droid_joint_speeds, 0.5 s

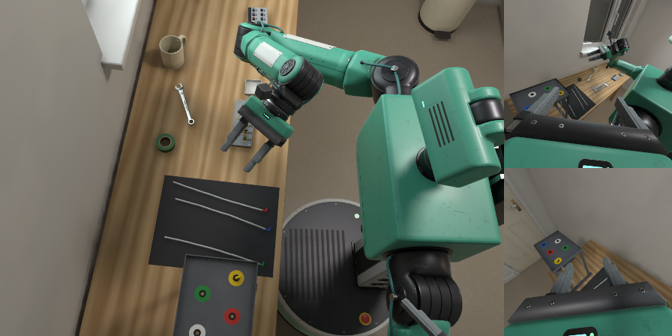R joints 70 30 -39 141 -119 90 45, 446 -32 493, 59 64 -50, 74 -68 0, 58. L joints 14 66 75 140 -37 90 21, 205 316 596, 53 -77 -35, -81 -58 6, 110. Torso joints 630. Camera 462 369 1364, -5 -40 -92, -100 -2 6

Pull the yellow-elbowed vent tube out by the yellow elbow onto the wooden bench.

[0.22, -0.58, -0.65, -0.24, -0.57, 0.28, 0.53, 0.48, 0.00, 0.01, 0.00, 0.00, 0.00, -0.01, 0.00, 0.00, -0.002]
